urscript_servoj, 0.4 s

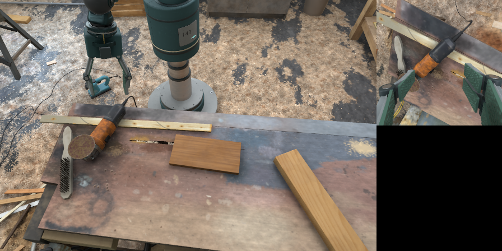R joints 54 15 142 -4 73 -34, 409 -566 210, 11 -27 -96, 35 91 -22, 105. Torso joints 169. Camera 1110 -703 898, -47 31 -83, 61 79 -5
servoj([0.9478, 0.2656, 2.4739, -0.0750, 1.2824, -0.5891])
rq_move(92)
set_torso([0.169])

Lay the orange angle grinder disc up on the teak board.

servoj([0.9544, 0.3002, 2.5096, -0.0854, 1.2417, -1.3163])
